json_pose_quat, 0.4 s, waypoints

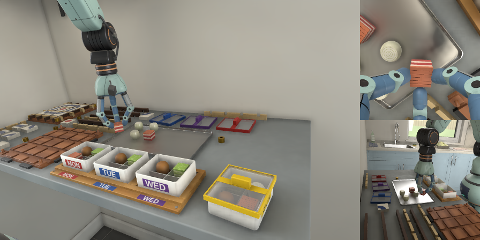R 399 250 922, -1 -1 -100, -55 84 0, 22, tips 0 -20 147, 18 13 147, -12 7 144. Base. Camera 63 -368 1146, 66 67 -34, 68 -73 -11
{"arm": {"position": [0.399, 0.250, 0.922], "rotation": [0.004, 0.285, -0.959, 0.002], "gripper": 0.022, "thumb": [0.000, -0.020, 0.147], "index": [0.018, 0.013, 0.147], "middle": [-0.012, 0.007, 0.144]}, "base": [0.000, 0.000, 0.000]}

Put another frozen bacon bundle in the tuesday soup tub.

{"arm": {"position": [0.330, 0.171, 0.940], "rotation": [0.003, 0.454, -0.891, 0.001], "gripper": 0.007, "thumb": [0.000, -0.014, 0.145], "index": [0.013, 0.004, 0.144]}, "base": [-0.001, 0.000, 0.000]}
